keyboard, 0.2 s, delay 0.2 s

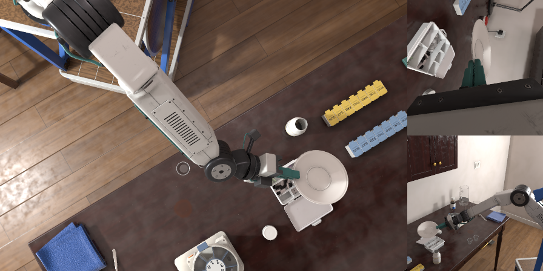R 231 978 -8, 91 38 -16, 41 -88 25, 1. Camera 1159, -1 100 10, 100 1 0

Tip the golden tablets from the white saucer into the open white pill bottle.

esc
